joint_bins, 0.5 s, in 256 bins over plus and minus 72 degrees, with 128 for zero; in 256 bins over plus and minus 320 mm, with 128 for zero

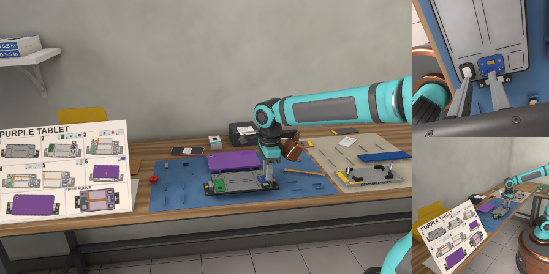R joints -29 -17 126 0 71 124, 416 201 59, 0 0 -100, 100 -9 0, 26. Base. Camera -385 520 614, 89 -13 -43, -16 -99 -5

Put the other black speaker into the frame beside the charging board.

148 143 113 127 128 134 68 128 128 128
